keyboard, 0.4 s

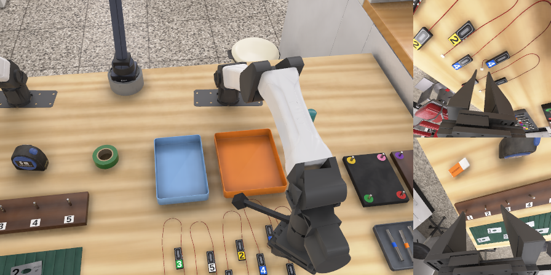R -514 645 423, -3 100 5, 100 2 5, 75. L 159 742 312, 7 99 -8, 63 2 78, 22. Camera 1566, 1 77 63, 100 -1 0

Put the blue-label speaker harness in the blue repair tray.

L> a1 f8 w1 i1 q1 x4
